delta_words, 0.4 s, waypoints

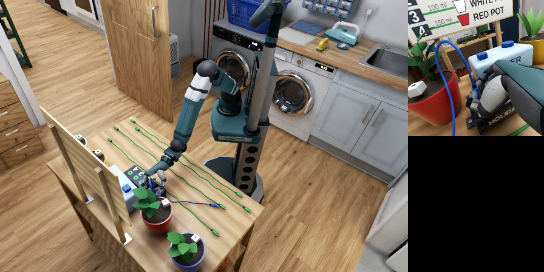R -175 969 669, 7 52 -85, -99 -7 -13, 3, tips 19 33 106, 18 58 108, 6 45 63. Base. Camera 1038, 3 69 73, 100 -4 0

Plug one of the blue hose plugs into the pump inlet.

R right 1 down 4 near 1 tipaway 0 close 3t501521487i504479486m500500501 B500500500
